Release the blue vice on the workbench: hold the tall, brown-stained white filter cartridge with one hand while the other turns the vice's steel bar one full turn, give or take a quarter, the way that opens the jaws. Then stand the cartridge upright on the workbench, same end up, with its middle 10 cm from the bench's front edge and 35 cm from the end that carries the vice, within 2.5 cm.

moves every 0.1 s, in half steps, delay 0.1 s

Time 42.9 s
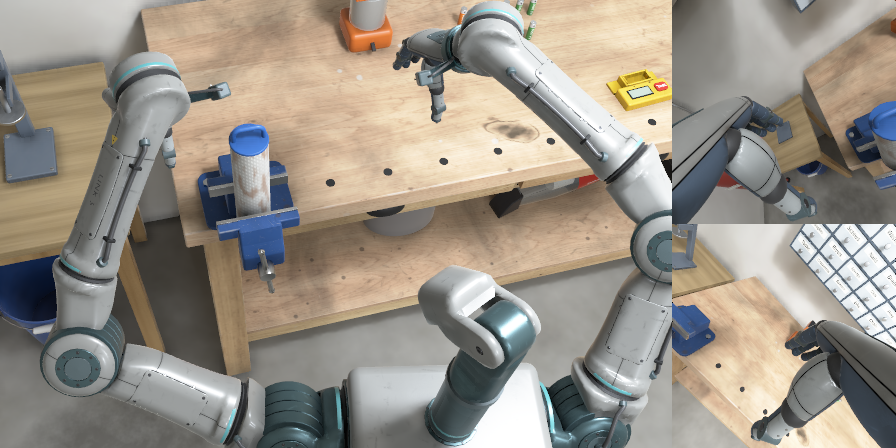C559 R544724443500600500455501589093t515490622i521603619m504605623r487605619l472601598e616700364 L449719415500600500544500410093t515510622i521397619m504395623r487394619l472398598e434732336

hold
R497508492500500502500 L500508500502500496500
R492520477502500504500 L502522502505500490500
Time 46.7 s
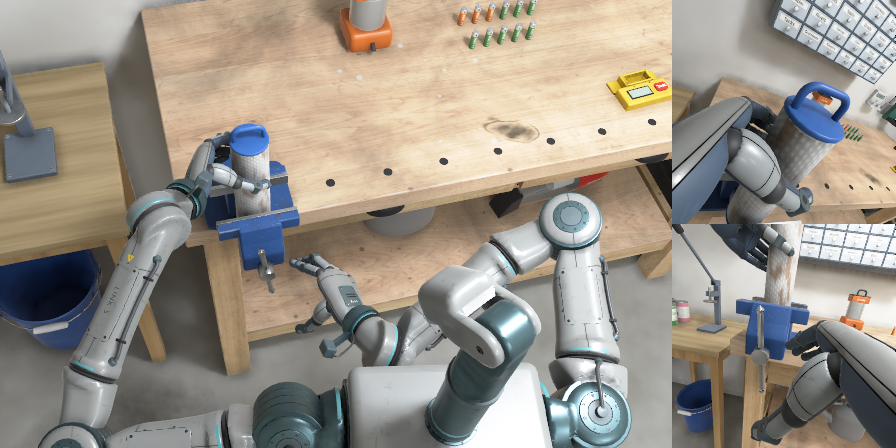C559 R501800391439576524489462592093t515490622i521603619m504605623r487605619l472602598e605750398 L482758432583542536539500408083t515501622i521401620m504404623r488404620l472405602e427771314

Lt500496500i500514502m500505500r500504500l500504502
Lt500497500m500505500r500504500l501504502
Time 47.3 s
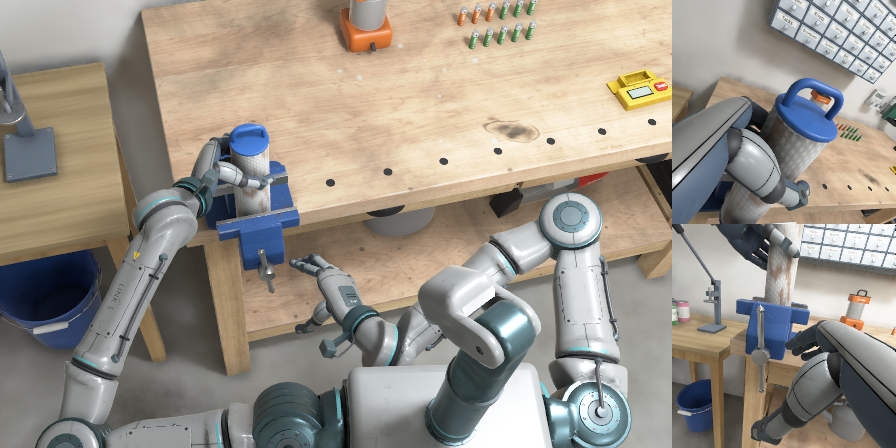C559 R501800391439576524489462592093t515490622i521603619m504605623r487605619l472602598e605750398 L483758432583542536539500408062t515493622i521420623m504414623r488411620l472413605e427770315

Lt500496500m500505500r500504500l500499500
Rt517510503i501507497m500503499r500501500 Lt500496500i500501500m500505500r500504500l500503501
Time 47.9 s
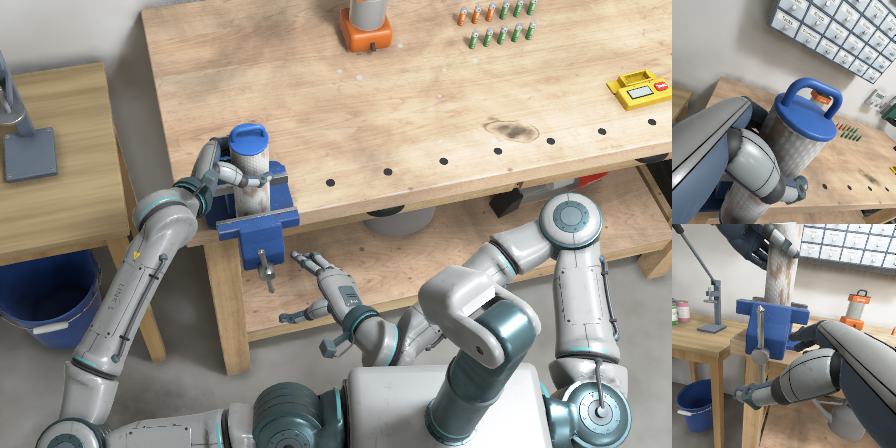C559 R501800391439576524489462592084t559521620i523621610m504619619r487614616l470604597e605750398 L483758432583542536539500408053t515489622i521420623m504423623r488419620l472416606e427770315

Rt480554467m501512490l493512487 Lt500495500i500500499m500501500r500504500l500505501
Rt484522487i501501499m500507492l497504495 Lt500493500i500501500l500504501
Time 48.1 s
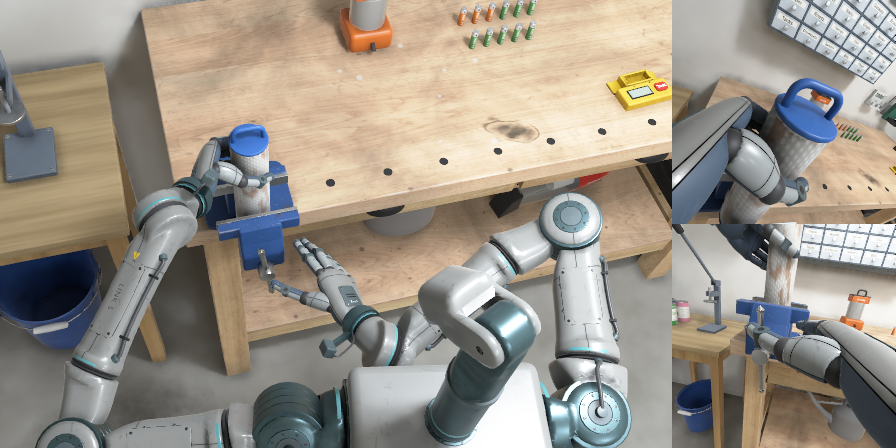C559 R501800391439576524489462592047t578578589i526637596m504643604r484633603l464613590e605750398 L483758432583542536539500408054t516491622i521417623m504425623r488422620l472419606e427770315

Rt492505499i501496505m500498502r499503497l499502498 Lt500492499i500502500r500501500
Rt494493510i502492509m500459523r501480515l500493507 Li500503500m500503499l500503501
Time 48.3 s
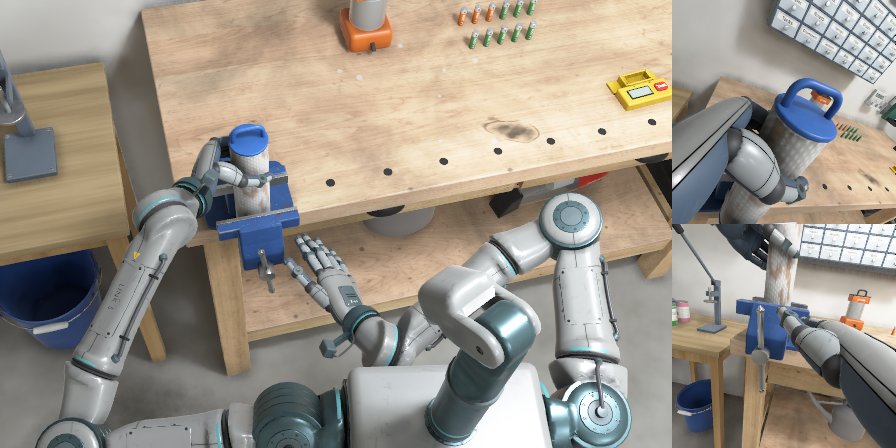C559 R501800391439576524489462592027t562601575i526639594m505646601r483639596l461618584e605750398 L483758432583542536539500408053t516489622i521418623m504425623r488423620l472422607e427770315

Rt487486516i502482515m500405512r504429522l504465519 Lt499495499
Rt479481515i502479515m501394474r508396489l514427507 Lt498496499i500501500m500504499l501501500
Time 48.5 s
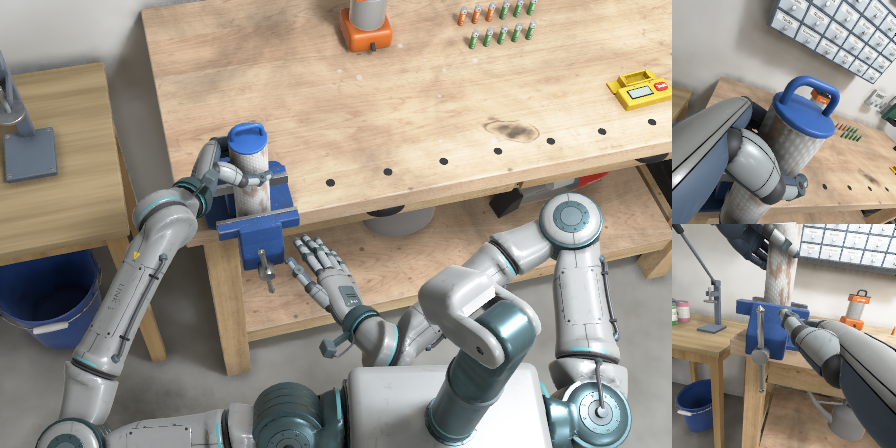C559 R501800391439576524489462592022t559599579i527635599m504637609r483636599l461617585e605750398 L483758432583542536539500408050t516486622i521419623m504424623r488422620l472423607e427770315

Rt478485509i502487509m502428457r508413459l518422478 Lr500503499l501501500
Rt486490505i500491505r505456456l508448467
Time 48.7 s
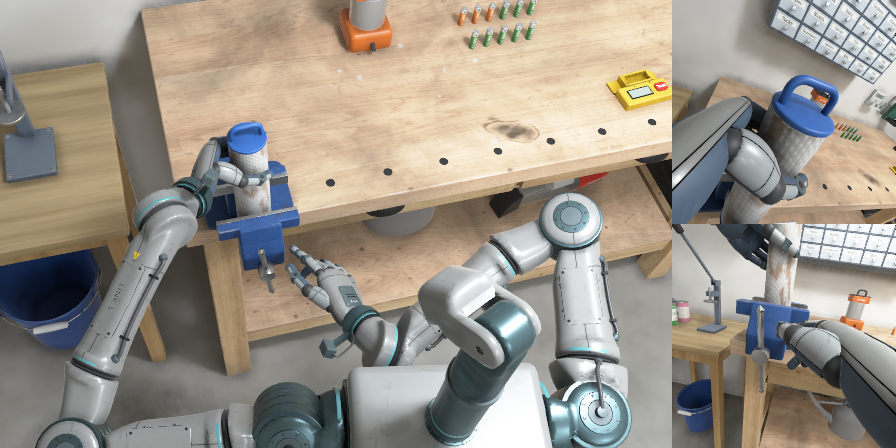C559 R501800391439576524489462592000t547588591i529622609m504557615r487571617l472582603e605750398 L483758432583542536539500408049t517486622i521420623m504425623r488422620l472424607e427770315

Rt494497500i500493504l507482472 Lt497496499l500501500
Rt499498500m500497491r500497491l506497487 Lr500502500l500499500
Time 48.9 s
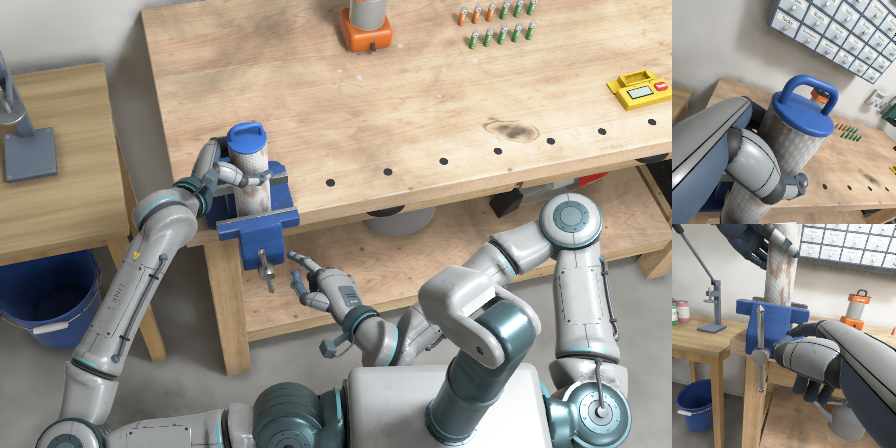C559 R501800391439576524489462592000t534580595i530616613m506531584r491529579l476532579e605750398 L483758432583542536539500408049t517486622i521419623m504425623r487422619l472423607e427770315

Rt500499500m500498492r500499494l503499493 Ll501502500
R498500502t500498500i500499500l502499496 Lt497489498i500505500m500506499r500503500l501503500
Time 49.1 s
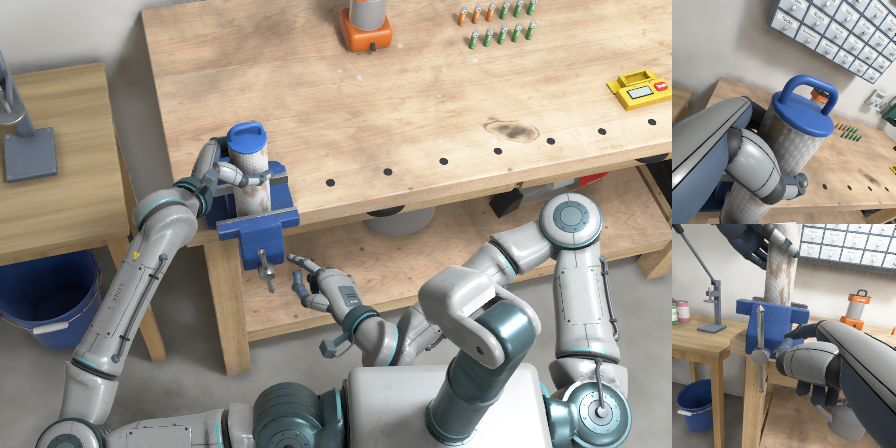C559 R501800391439576524489462592000t533580594i529611616m506530580r491526573l480530568e605750398 L483758432583542536539500408049t517486622i521419623m504425623r487422619l472423607e427770315

R487496507t500499500m500500498e496518502 Lt498483496i500509499m500508498r501504499l501501500
R475492510e496534506 Lt498482496r501505499l500502500
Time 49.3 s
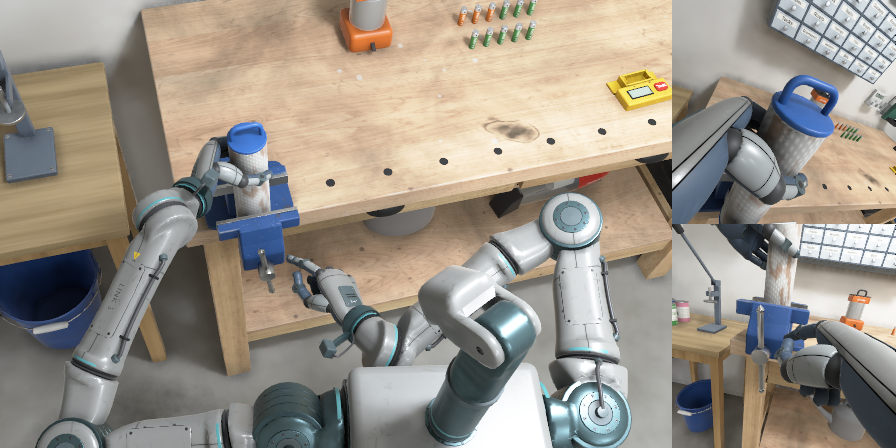C559 R500800391439576524489462592000t533578594i529610616m506529574r492526569l481529565e605751399 L483758432583542536539500408048t516486622i521421623m504426623r487422619l472423607e427770315

R469490508r500500499e490542505 Li500505500l501503501
R470490504e484542503 Li500503500
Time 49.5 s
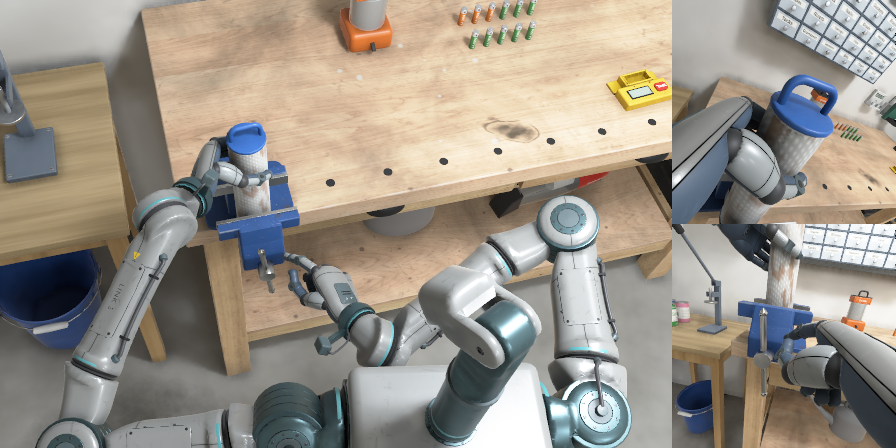C559 R498799392439576524489462592000t533578594i529610616m506529574r492526569l481529564e604754399 L483758432583542536539500408045t516485622i521423623m504426623r488422619l472423607e427770315

R472490498e478534500 L500500500
R472492494e478530500 Ll501502500
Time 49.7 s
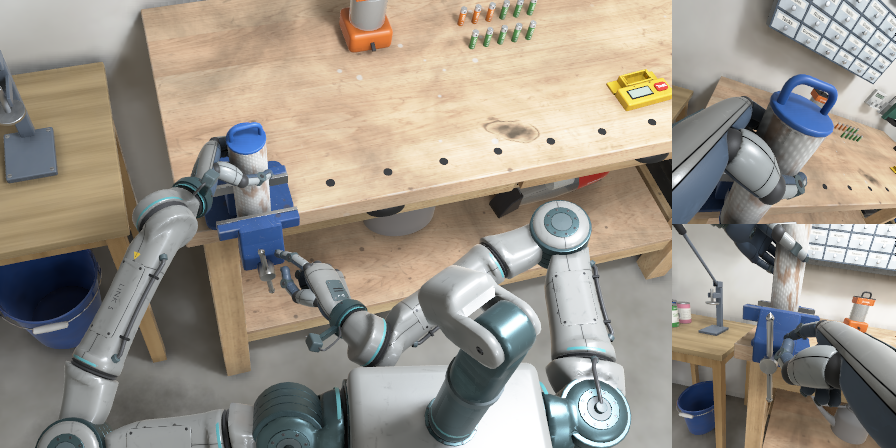C559 R495798392439576524489462592000t533578594i529610616m506529574r492526569l481529564e602758399 L483758432583542536539500408046t516485622i521422623m504426623r488422619l472423607e427770315

R467496491e468532498
R459500487e460526497
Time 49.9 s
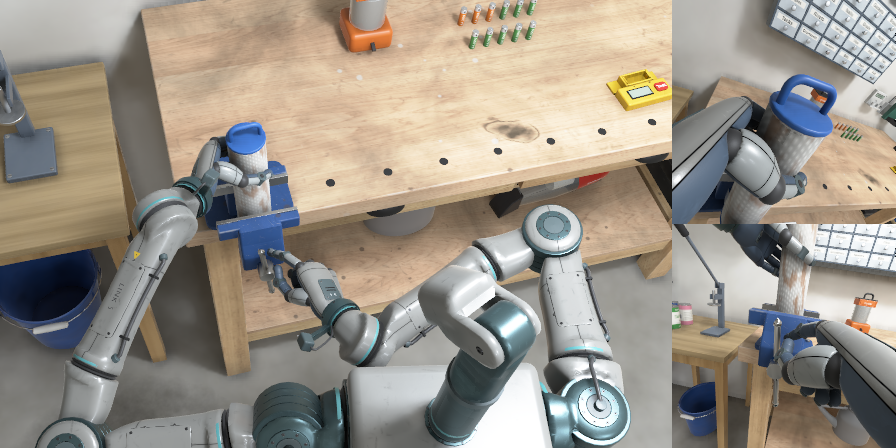C559 R492797392439576524489462592000t533578594i529610616m506529574r492526569l481529564e600761399 L483758432583542536539500408046t516485622i521423623m504426623r488422619l472424607e427770315

R449508484498498498500e446518492
R441520480496498496500e439512489
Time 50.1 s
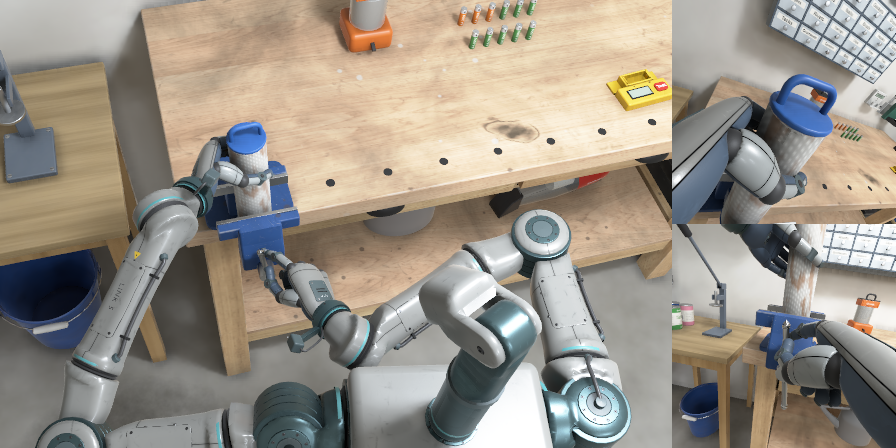C559 R488797391439576524490462592000t533578594i527613614m506529574r492526569l481529564e596765399 L483758432583543536539500408046t517485622i521423623m504426623r488422619l472424607e427770315

R445538478498498496500i503496502e447526488 Lt497483496
R453554480500498496500e457550485 L498500500
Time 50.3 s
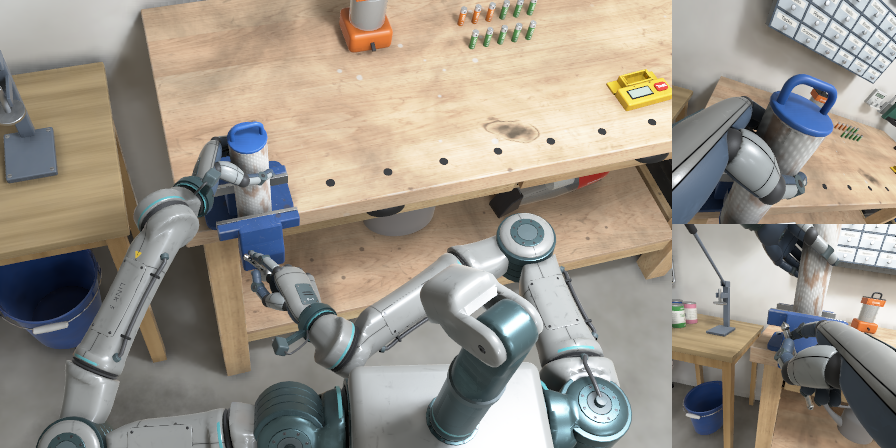C559 R482799389440577523489464593000t533578594i527615613m506529574r492526569l481529564e589766398 L483758432583543536539500408046t517485622i521423623m504426623r488422619l472424607e427770315

R471568488505498492500i503492504e465548483
R486576493509500487500i502490505
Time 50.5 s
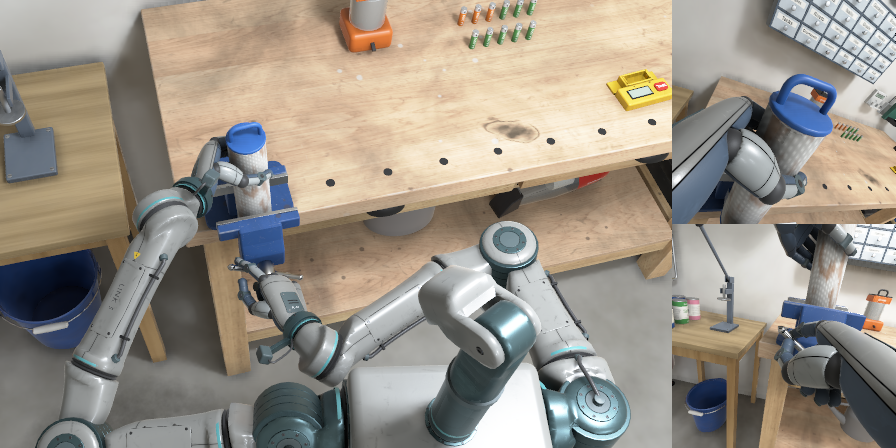C559 R477804388441577523489464592000t533578594i528617612m506529574r492526569l481529564e584771396 L483758432583542536539500408045t517485622i521423623m504426623r488422619l472424607e427770315

R506580498511500485500i501492504
R524578504513500483500i499489505 Lt496483496
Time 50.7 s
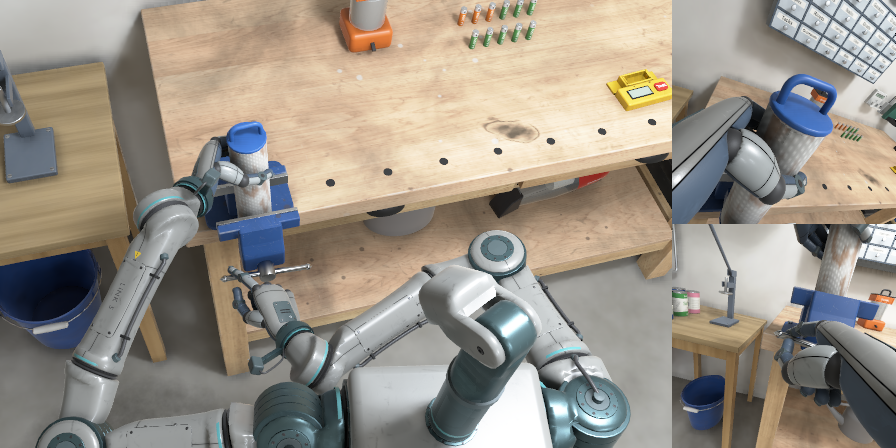C559 R476813387445579527487460591000t533578594i532617613m506529574r492526569l481529564e580776394 L483758432583543536539500408045t516485622i521422623m504426623r488422619l472424607e427770315

R541572511517502483500i497488505
R557562518521502484500i497488505
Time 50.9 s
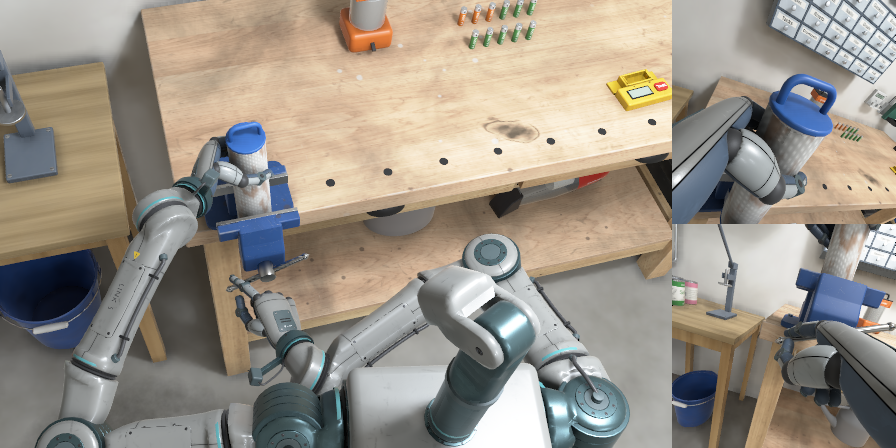C559 R478819388449580531485457589000t533578594i534615613m506529574r492526569l481529564e580776394 L483758432583542536539500408045t516485622i521422623m504426623r488422619l472424607e427770315

R566546525519502487500i496490504
R574528530519502493500i496493503
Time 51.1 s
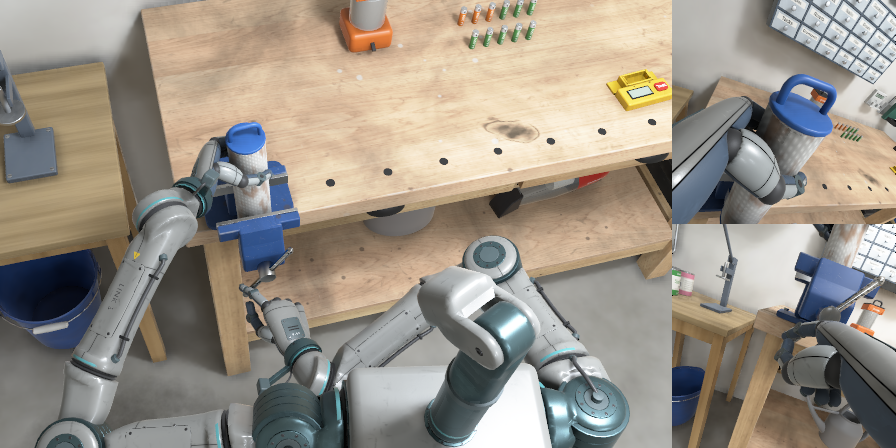C559 R483826390454580538483450585000t533578594i534609616m506529574r492526569l481529564e582777394 L483758432583542536539500408045t516485622i521422623m504426623r488422619l472424607e427770315

R574508530516502499500i495496502
R570488531512502503500i494498501
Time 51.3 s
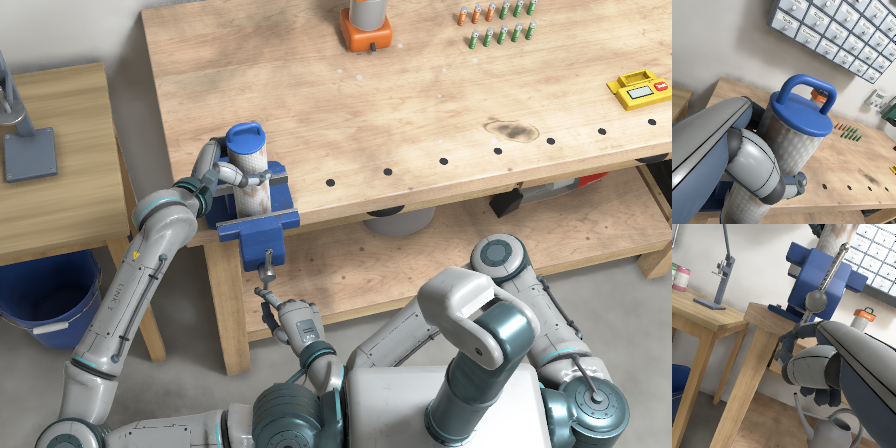C559 R491828392456578544481444581000t533578594i534603618m506529574r492526569l481529564e586777396 L483758432583542536539500408045t516485622i521422623m504426623r488422619l472424607e427770315

R558468528508502503500i494502500 L500500502
R548454526506502504500i494504499
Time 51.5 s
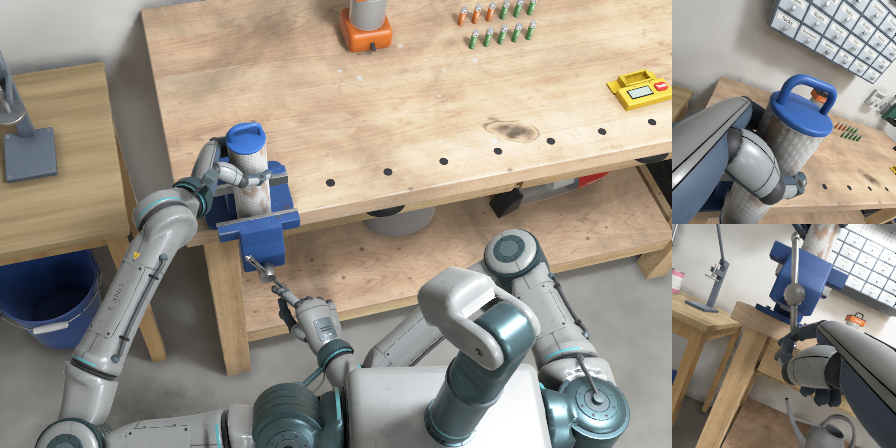C559 R498827395455576548482440578000t533578594i532598620m506529574r492526569l481529564e592775397 L483758432583542536539500408045t516485622i521422623m504426623r488422619l472423607e427770315

R531442518499502508500i495507498 Lt495483496r500504500
R515434511491500513500i495510497
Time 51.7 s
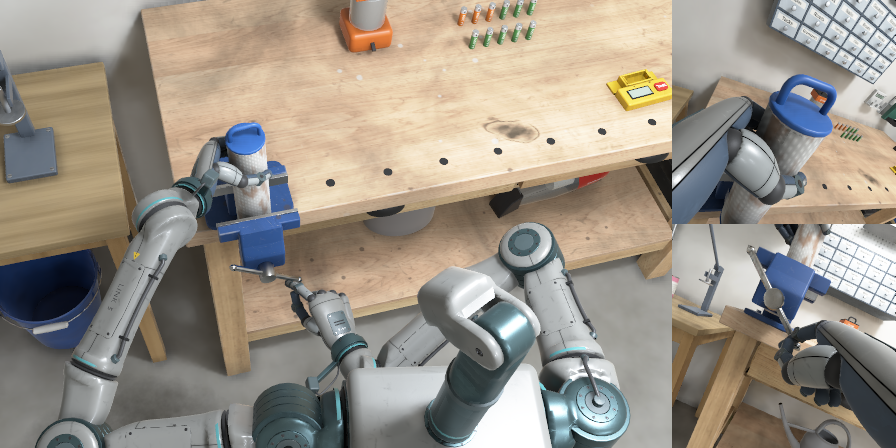C559 R503822397454574549482438576000t533578594i530595620m506529574r492526569l481529564e598771398 L483758432583542536539500408045t516485622i521422623m504426623r488422619l472423607e427770315

R498430504485500517500i496513496
R484430497483498519500i497516495
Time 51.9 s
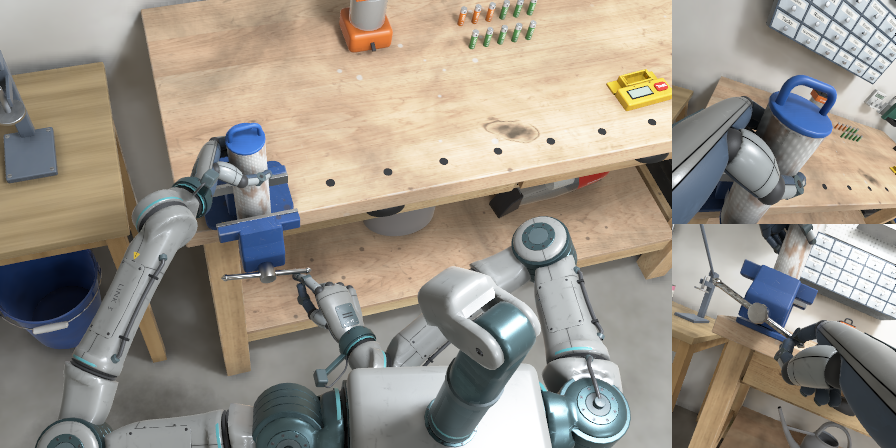C559 R504816397451573547484439578000t533578594i527593621m506529574r492526569l481529564e602768399 L483758432583542536539500408045t515485622i521423623m504426623r488422619l472423607e427770315

R473432488479498516500i499518495e510492501
R465438483477498512500i500518494e500518498
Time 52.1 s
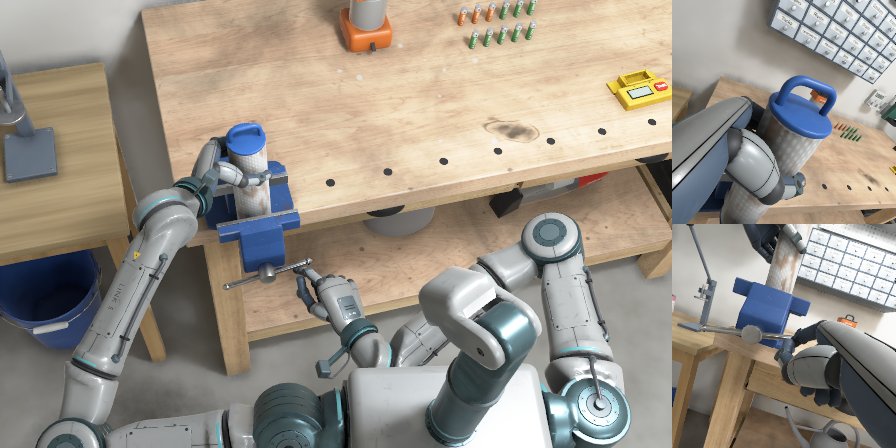C559 R502807395445573540488445582000t533578594i523595620m506529574r492526569l481529564e604765399 L483758432583542536539500408045t515485622i521423623m504426623r488422619l472423607e427770315

R459450485479498506500i502518494e488522499
R457464487484498505500i504518493 Lt497484497
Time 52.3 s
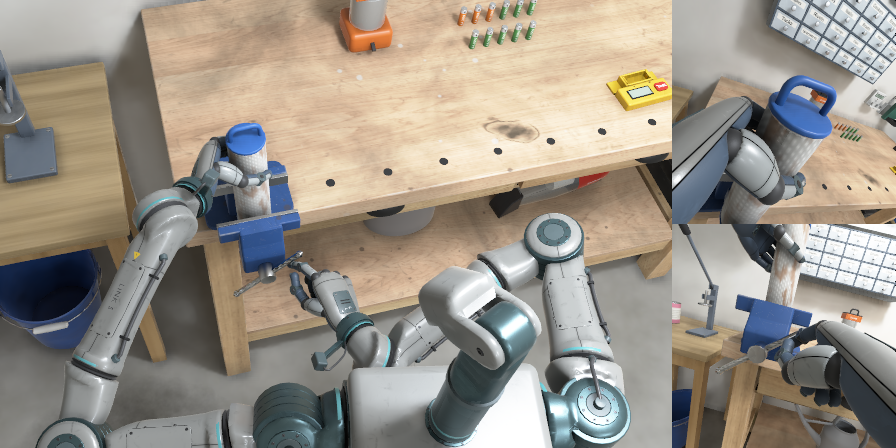C559 R499802393442574535489450586000t533578594i521601619m506529574r492526569l481529564e604767399 L483758432583542536539500408045t515485622i521423623m504426623r488422619l472423607e427770315

R463480487490498503500i505514493
R475492490496498500500i506510494
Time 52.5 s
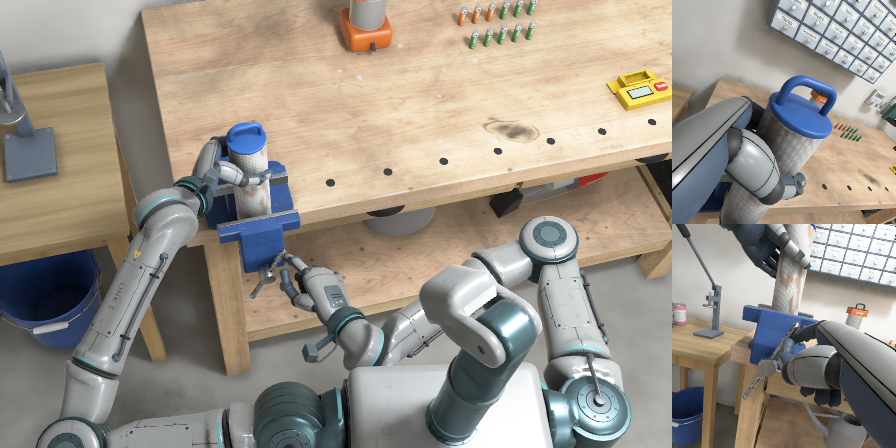C559 R494798392441575530489456589000t533578594i522612615m506529574r492526569l481529564e601769399 L483758432583542536539500408045t515485622i521423623m504426623r488422619l472423607e427770315

R486498495498498500500i506506496
Ri506502498
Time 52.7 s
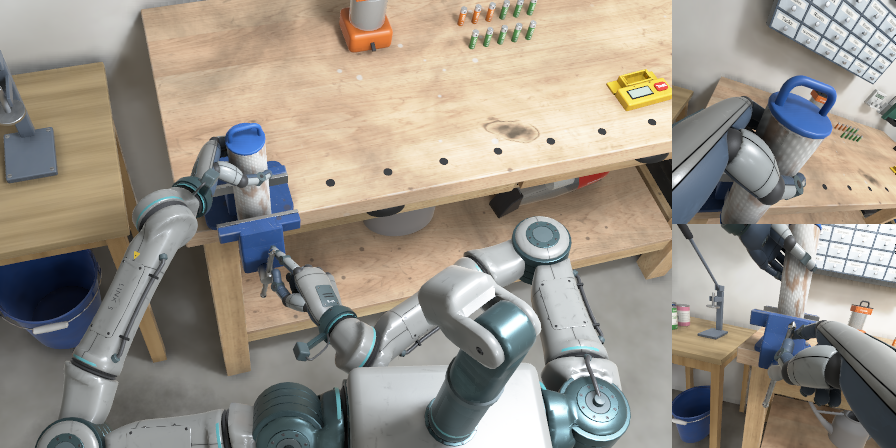C559 R491797390441575528489458590000t533578594i524620611m506529574r492526569l481529564e598769399 L483758432583542536539500408046t515485622i521423623m504426623r488422619l472423607e427770315

Ri505502498
Ri505500500
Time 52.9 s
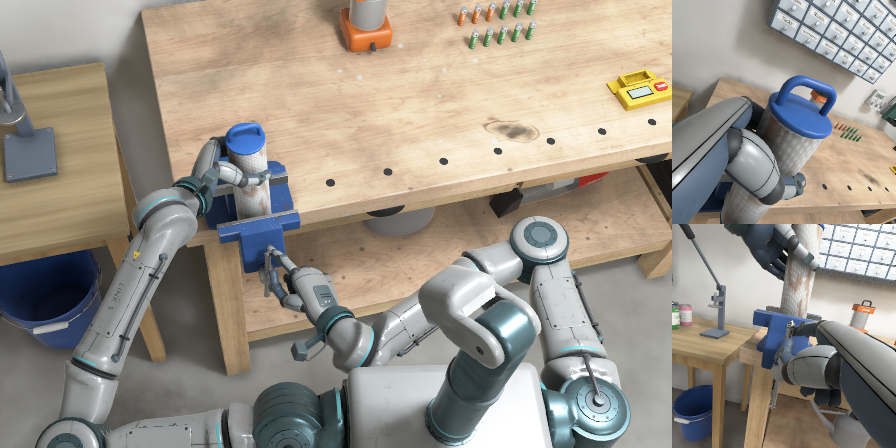C559 R491797390440575528489458590000t533578594i527622609m506529574r492526569l481529564e598769399 L483758432583542536539500408046t515485622i521423623m504426623r488422619l472423607e427770315

R502500500i505497501 L500498500
R514498501498502496500i504495503 L500482500
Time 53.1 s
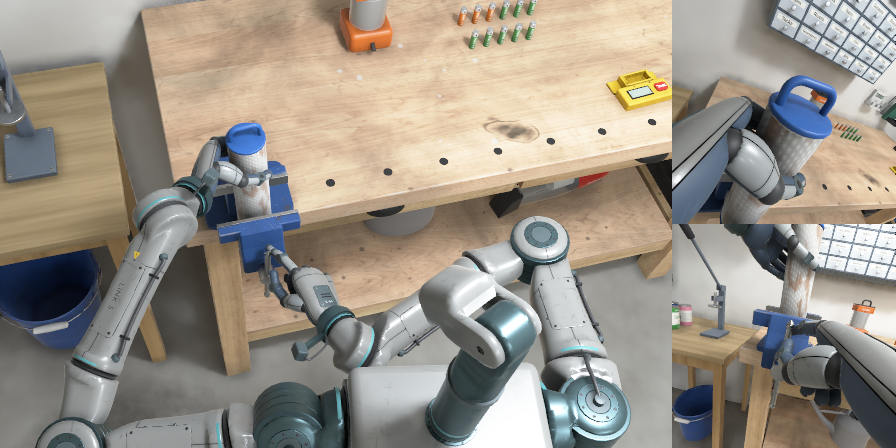C559 R491797390440575528489458590000t533578594i529623609m506529574r492526569l481529564e598769399 L483758432583542536539500408046t515485622i521423623m504426623r488422619l472423607e427770315

R528494500497504492500 L504460498
R542488501497504492500i498492504 L510440499t499483496
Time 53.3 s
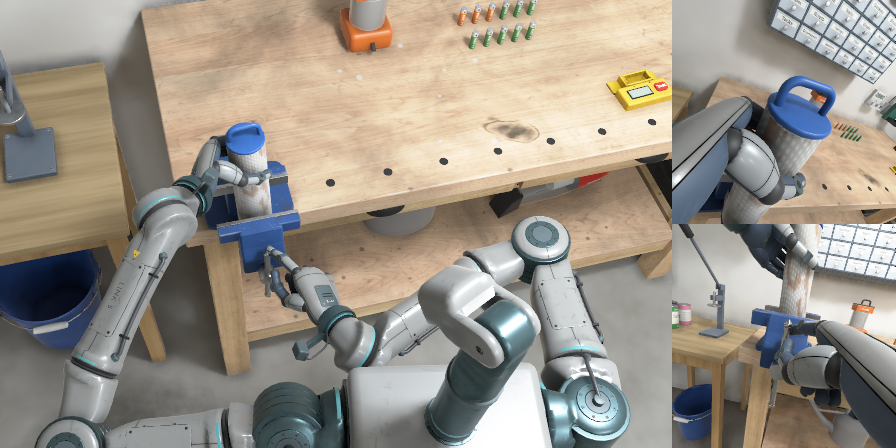C559 R492797390441576527489459591000t533578594i532620610m506529574r492526569l481529564e599769399 L483757432583542536539500408045t514485622i521423623m504426623r488422619l472423607e427769315

R552484504495504490500i496492504 L520430501
R554480506495506488500 L537424511
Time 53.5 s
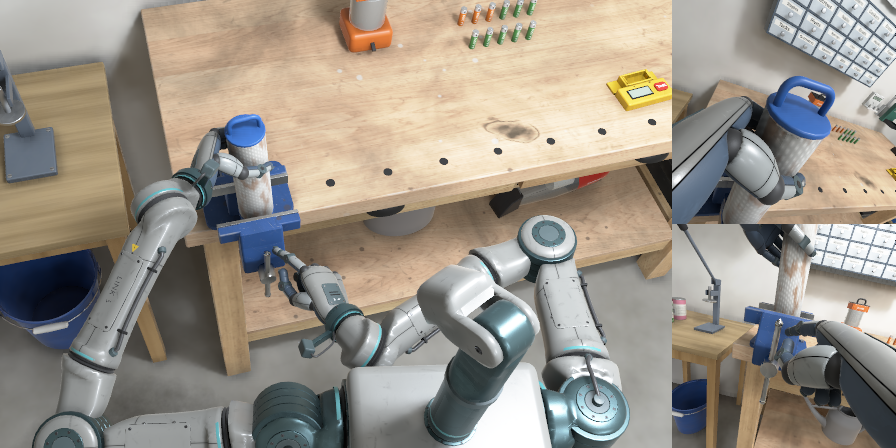C559 R497796390444578527489461591000t533578594i533617612m506529574r492526569l481529564e602768399 L484750432583542536539500408045t514485622i521423623m504426623r488422619l472423607e426767317

R548478508495506490500i498497502 L555426522
R538480507495504492500 L569446539
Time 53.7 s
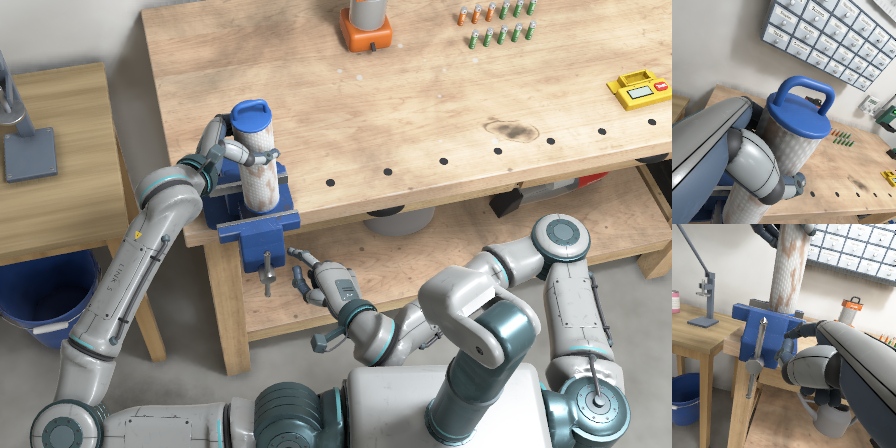C559 R503794391448581527489463592000t533578594i530611615m506529574r492526569l481529564e606766399 L488742433583542536539500408045t515484622i521423623m504426623r488422619l472423607e426762321

R526484504496502494500 L578470552
R514492503 L580492562
